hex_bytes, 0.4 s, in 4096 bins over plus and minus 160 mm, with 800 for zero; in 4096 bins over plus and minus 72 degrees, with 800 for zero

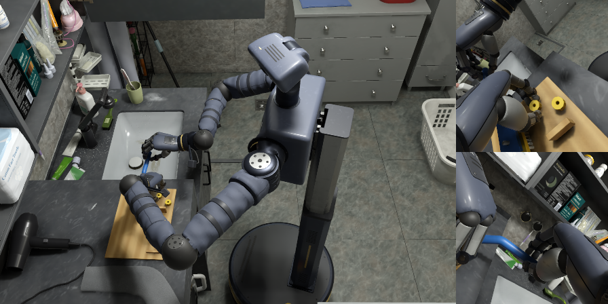R -332 1225 1011, -64 77 5, -77 -64 1, 10, tips 16 34 124, 21 59 125, 4 59 125, -12 56 121, -27 57 109. L -294 1278 878, 0 100 1, -27 1 -96, 14, tips 15 -32 124, 24 -61 125, 6 -60 124, -10 -40 63, -21 -39 56. Base. Camera 2323, -3 77 64, 100 3 0

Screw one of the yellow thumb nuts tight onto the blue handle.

800800800800800800FFF8008008008008008008008008008008008008008008008087FB7BC800800800FFF7F48558248077E180C7FE7E38128018027DF7FD7FF7E0800800800
